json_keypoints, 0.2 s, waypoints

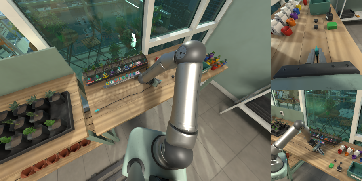R 564 61 34, 53 -62 -58, -76 -65 0, 13. Base. Head 11 56. Camera 2 164 669, 55 11 -83, 20 -98 0
{"arm": {"points": [500.9, 135.2, 103.7, 576.6, 71.5, 33.8, 551.3, 50.1, 33.7]}, "base": [0.0, 0.0, 0.000], "head": [0.200, 0.977]}

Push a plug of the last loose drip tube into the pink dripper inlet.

{"arm": {"points": [511.7, 145.1, 161.9, 569.6, 75.5, 82.5, 552.6, 64.5, 82.3]}, "head": [0.203, 0.976]}
